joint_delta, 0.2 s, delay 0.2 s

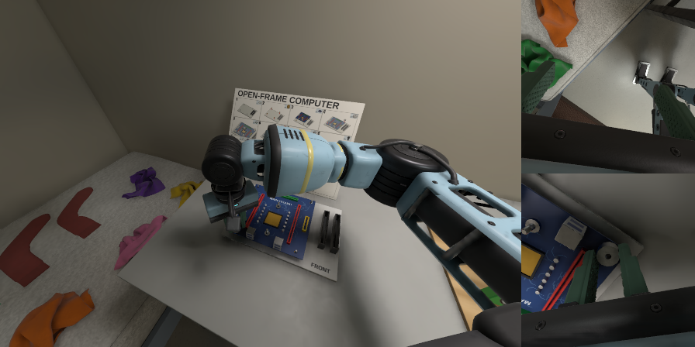R joints 117 12 -86 95 86 -93 -113, 477 6 48, 0 -1 -100, -26 96 0, 24. L joints 126 94 -85 124 -85 98 -150, 358 460 102, -1 0 -100, 0 -100 0, 110. Torso joints 334. Base. Camera 221 -14 443, 74 -13 -66, -17 -99 0

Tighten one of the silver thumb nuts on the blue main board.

R501500498500501502610495 B500500500
